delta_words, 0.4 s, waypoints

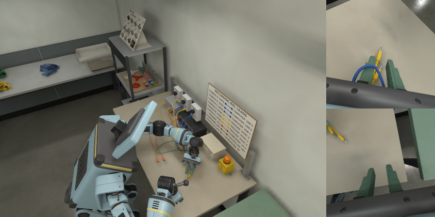R 38 1166 647, 31 94 16, 45 0 -89, 25. L 115 1246 864, -27 76 -59, -91 0 41, 24. Base. Camera 1310, -3 63 78, 100 4 0

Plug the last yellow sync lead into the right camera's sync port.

R right 0 L left 1 down 8 near 6 cw 1 open 1 B500500500
